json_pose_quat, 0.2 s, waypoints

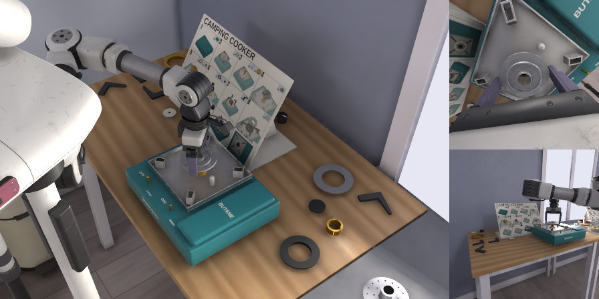R 564 -133 122, 0 0 -100, -92 -38 0, 95. Base. Camera -202 -727 1089, 60 40 -70, 55 -83 -1
{"arm": {"position": [0.564, -0.133, 0.122], "rotation": [0.001, 0.832, -0.555, 0.003], "gripper": 0.095}, "base": [0.000, 0.000, 0.000]}

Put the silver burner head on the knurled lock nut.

{"arm": {"position": [0.565, -0.135, 0.119], "gripper": 0.085}}
